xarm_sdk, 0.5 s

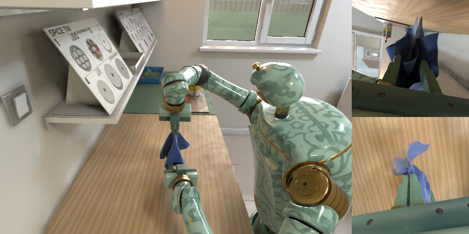R 503 -71 227, 0 -26 -97, -100 0 0, 2. L 491 -12 117, 16 -97 -16, 99 16 2, 35. Base. Camera 480 656 676, 3 -88 -47, -100 -4 2
right.set_servo_cartesian([503.0, -71.2, 226.8, 179.8, -15.0, -89.8])
right.set_gripper_position(14)
left.set_servo_cartesian([490.8, -11.7, 116.7, 172.6, 80.7, 91.9])
left.set_gripper_position(271)
base.move(0.0, 0.0, 0.0)

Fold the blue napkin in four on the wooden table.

right.set_servo_cartesian([503.0, -71.0, 227.1, 179.8, -15.0, -89.8])
left.set_servo_cartesian([489.5, -15.5, 116.1, 164.1, 80.7, 91.6])
base.move(0.1, 0.2, 0.0)
